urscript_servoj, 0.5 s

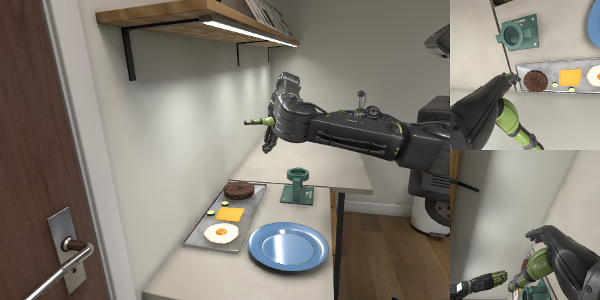R joints 14 51 5 108 -76 43 -112, 510 -259 253, 21 97 15, 94 -15 -29, 96, tips 15 -12 123, 21 106 124, 4 106 125, -13 107 122, -28 104 102. L joints 104 30 -84 88 -104 95 113, 575 189 245, 62 60 -51, 11 58 81, 96, tips 15 30 113, 21 -123 113, 4 -124 114, -13 -124 111, -28 -117 92. Torso joints 319. Base. Camera -31 987 518, 66 -69 -30, -74 -67 -7
servoj([0.2406, 0.8919, 0.0906, 1.8883, -1.3231, 0.7507, -1.9478]) # right
rq_move(0) # right
set_thumb([0.015, -0.012, 0.123]) # right
set_index([0.021, 0.106, 0.124]) # right
set_middle([0.004, 0.106, 0.125]) # right
set_ring([-0.013, 0.107, 0.122]) # right
set_little([-0.028, 0.104, 0.102]) # right
servoj([1.8081, 0.5323, -1.4712, 1.5414, -1.8218, 1.6604, 1.9770]) # left
rq_move(0) # left
set_thumb([0.015, 0.030, 0.113]) # left
set_index([0.021, -0.123, 0.113]) # left
set_middle([0.004, -0.124, 0.114]) # left
set_ring([-0.013, -0.124, 0.111]) # left
set_little([-0.028, -0.117, 0.092]) # left
set_torso([0.319])
set_base([0.000, 0.000, 0.0000])

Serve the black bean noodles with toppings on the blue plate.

servoj([0.2400, 0.8917, 0.0913, 1.8885, -1.3223, 0.7511, -1.9486]) # right
servoj([1.5957, 0.5767, -1.3175, 1.2917, -1.6676, 1.4216, 2.2237]) # left
set_thumb([0.015, 0.030, 0.112]) # left
set_index([0.021, -0.123, 0.112]) # left
set_ring([-0.013, -0.125, 0.110]) # left
set_little([-0.029, -0.120, 0.089]) # left
